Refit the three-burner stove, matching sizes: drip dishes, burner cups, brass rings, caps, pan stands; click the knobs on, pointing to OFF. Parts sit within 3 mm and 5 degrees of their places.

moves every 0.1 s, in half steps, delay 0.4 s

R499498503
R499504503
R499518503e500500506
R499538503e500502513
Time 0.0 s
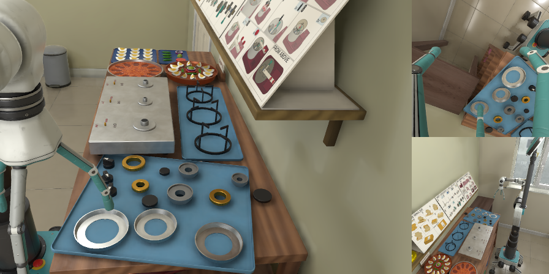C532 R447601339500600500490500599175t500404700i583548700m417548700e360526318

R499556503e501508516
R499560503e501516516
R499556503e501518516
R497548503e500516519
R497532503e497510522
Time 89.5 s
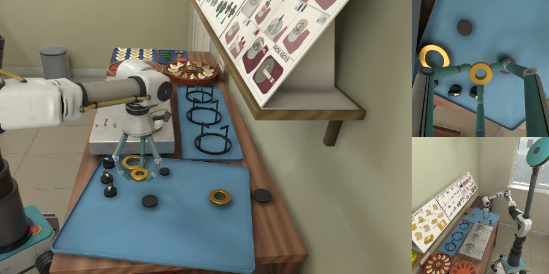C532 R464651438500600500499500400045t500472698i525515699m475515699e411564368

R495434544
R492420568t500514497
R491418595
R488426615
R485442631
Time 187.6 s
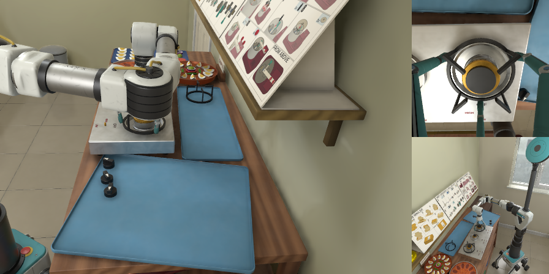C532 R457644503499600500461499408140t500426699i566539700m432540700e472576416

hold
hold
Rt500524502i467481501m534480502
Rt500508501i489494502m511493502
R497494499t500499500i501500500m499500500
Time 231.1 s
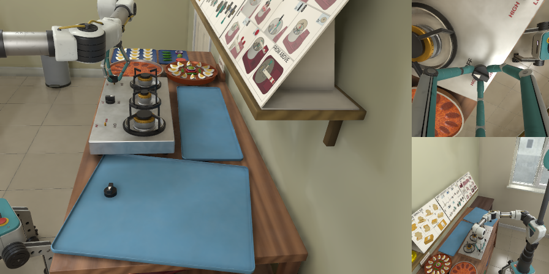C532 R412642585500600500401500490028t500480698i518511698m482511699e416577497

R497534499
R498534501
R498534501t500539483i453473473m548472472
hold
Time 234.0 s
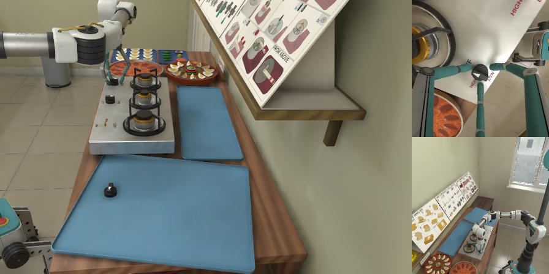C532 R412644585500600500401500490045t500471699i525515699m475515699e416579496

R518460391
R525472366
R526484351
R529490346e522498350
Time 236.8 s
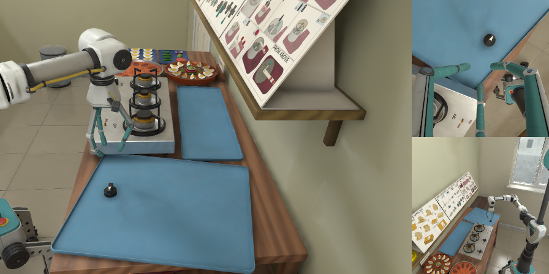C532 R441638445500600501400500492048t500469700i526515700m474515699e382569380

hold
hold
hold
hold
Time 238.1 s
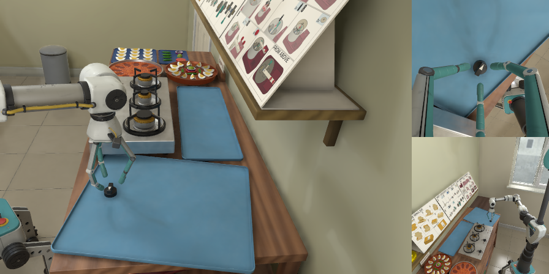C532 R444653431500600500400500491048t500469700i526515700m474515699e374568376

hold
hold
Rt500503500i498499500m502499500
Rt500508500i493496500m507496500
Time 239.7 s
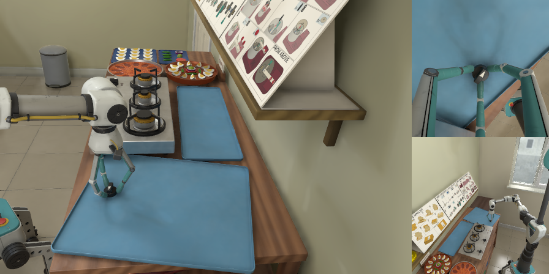C532 R444661431500600500400500492030t500479699i519512699m481511699e376568376

R498448501t500513497
R498466501t500513496m516491494
R497480499t500514496i482489493m517490494
Ri482488493
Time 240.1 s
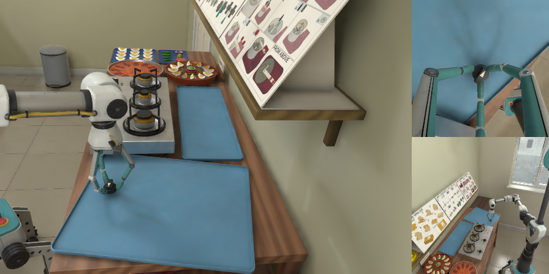C532 R444657431500600500400500491030t500479699i519511699m481511699e375568376

hold
R496496501t500514496i481488493m518490494
Rt500515495m519489493
R497494503i480487492
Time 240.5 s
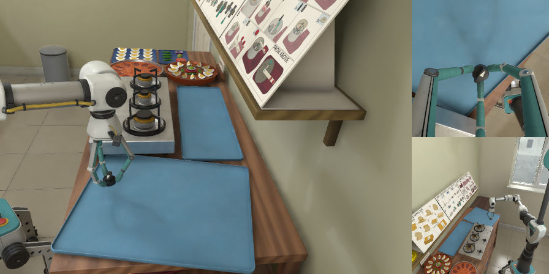C532 R444651431500600500400500492030t500479699i519511699m482511699e374567375

R494482508500494500500
R492464519500484500500e508508504
R482444543500464500500
R474430571500444500500
R468432596500426500500
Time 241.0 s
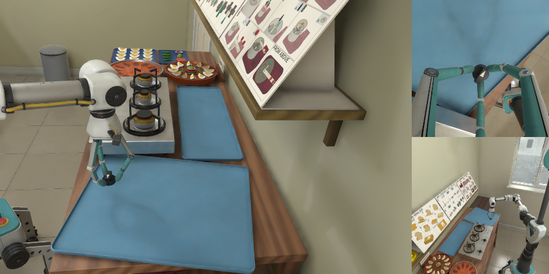C532 R444650431500600500400500491030t500479698i519511699m482511699e374567375

R462444613500414500500
R459460622500408500500
R456472625500404500500
R455482628500402500500
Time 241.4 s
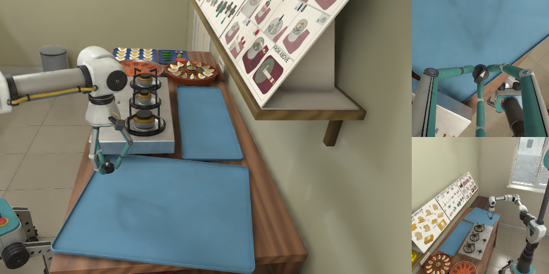C532 R442643438500600500404500473030t500479698i519511699m482511699e376568376

R455490628500402500500
R455494628500402500500
R455496628500402500500
R456496625500404500500
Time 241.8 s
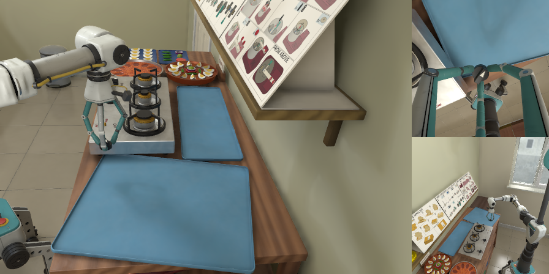C532 R436637456500600500427500431030t500479698i519511699m482511699e384569382

R457498623503406501500
R462498605503420501500
R469498581503438501500
R480496550502462499500
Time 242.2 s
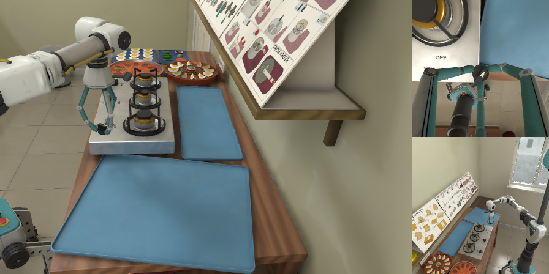C532 R430636475500600499471500404030t500479698i519511699m482511699e396571392

hold
hold
hold
R496498501
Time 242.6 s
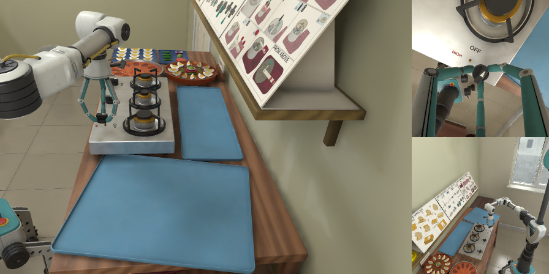C532 R424636491500600500512500401030t500479698i519511699m482511699e406573404

hold
hold
hold
hold
R497498499
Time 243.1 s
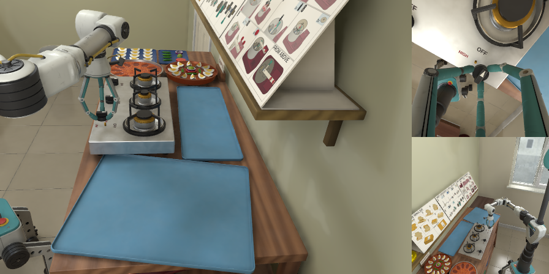C532 R424636493500600501518501402030t500479698i519511699m482511699e408574406

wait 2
R498500507497500499500t500525491i467479484m532482485e504496505
R499504515t500538484i452471472m547473473e508498512
R500510525t500539483i451470470m548472472e513500521
R501520529i450470470e514506525
R501526523e510508518
R499530515t500537484i450469470e505508509
R498528507e500504500
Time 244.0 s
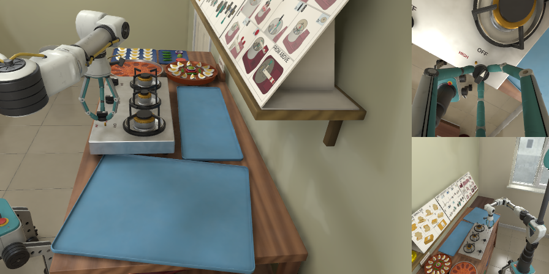C532 R424637494500600500518500402028t500480698i519511699m483511698e408574407

R497524503
R498518501
R496514499
R497520499
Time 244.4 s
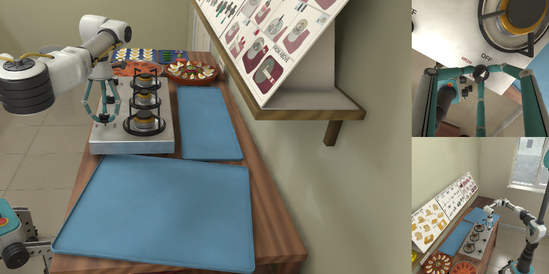C532 R424641497500600499518499402028t500481698i518511699m483511698e410574410

R497526499
R497530499
R497534499
R499534498t500539483i451471472
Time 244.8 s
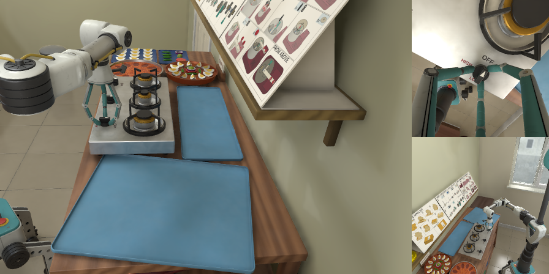C532 R424644498500600500518500402028t500480698i518511699m483511698e410575410

hold
hold
hold
R499520496
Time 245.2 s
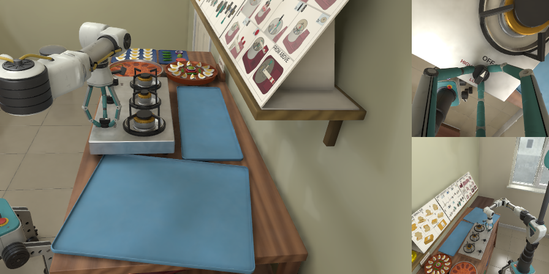C532 R424646498501600500518500402028t500481697i518511698m483511697e410575410

R499510496
R499500496
R499492496
R499492496
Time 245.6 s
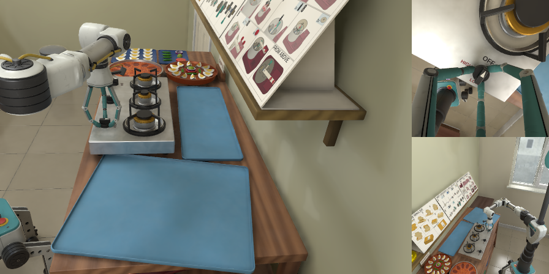C532 R424646498501600500518500402028t500481697i518512698m483512697e410575410

hold
hold
R497494499
hold
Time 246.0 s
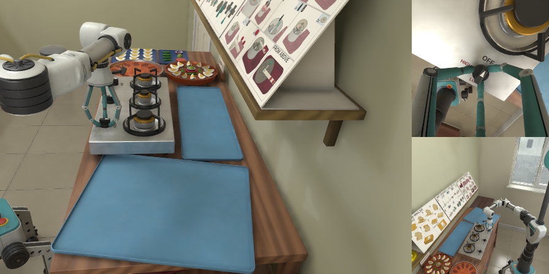C532 R424645498501600500518499402028t500480697i518511698m483511697e410575410

hold
Rt500521493i474485489m525485490
Rt500499500i500500501m500500501
Ri501500500m499500500
Rt500499500i501501500m499501500
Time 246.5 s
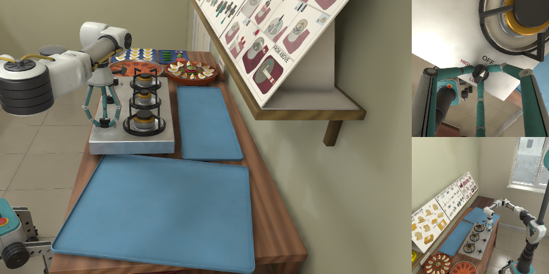C532 R424645498501600500518499402028t500480698i518511698m483511697e410575410

Rt500500499i501501499m499501499
Rt500499500i501502500
Rt500495500i505503500m496503500
Rt500493501m495503501
Rt500495501
Rm497501501
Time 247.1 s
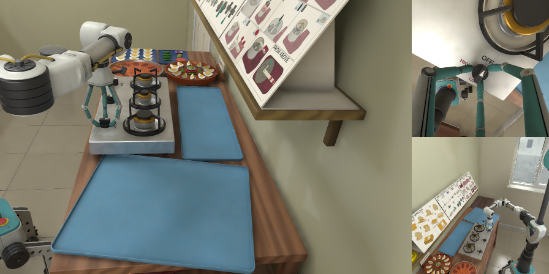C532 R424645498501600500518499402034t500476698i521512699m480512698e410575410

R498492501t500494501i506503501m493504501
R498482501t500490501i509505501m490505501
R496466499m492505500
R492446501t500496500i505503500
R487428498
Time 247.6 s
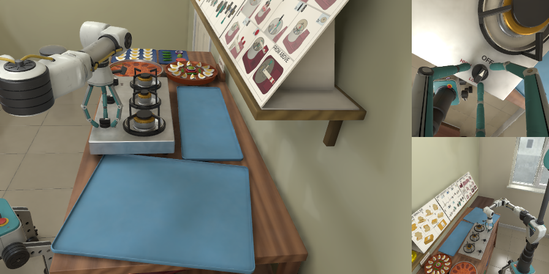C532 R424645498501600500518500402046t500469699i525515699m475515699e410575410

R479412498
R470402497
R463398497
R463404497
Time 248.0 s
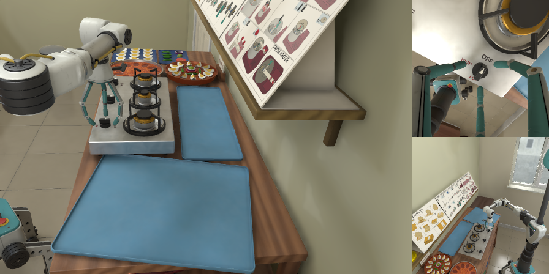C532 R424641498500600500518500402066t500460700i534519700m466520699e410575410

R467420496
R476444497
R485466499
hold
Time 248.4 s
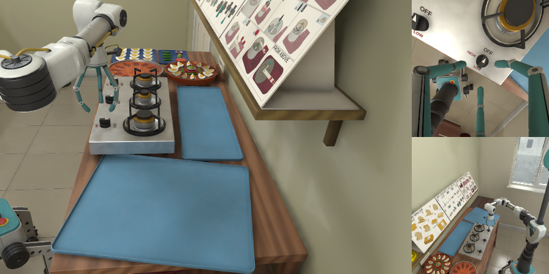C532 R421628497501600500518500402067t500460700i535520700m465520699e411572411

hold
hold
hold
hold
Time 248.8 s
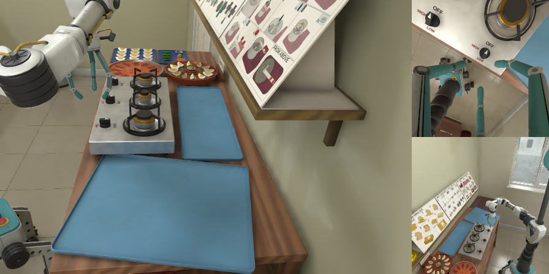C532 R417618497501600500518500402067t500460700i535520700m465520699e411570412

hold
hold
hold
hold
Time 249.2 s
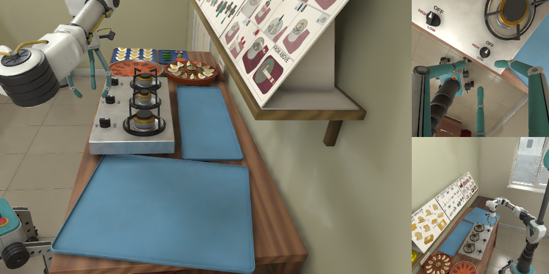C532 R417617497501600500518500402067t500460700i535520700m465520699e411570413

hold
hold
hold
hold
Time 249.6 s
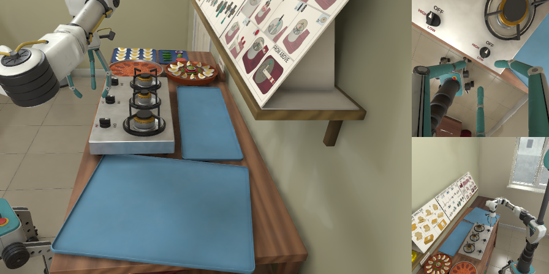C532 R417617497501600500518500402067t500460700i535520700m465520699e411570413

done
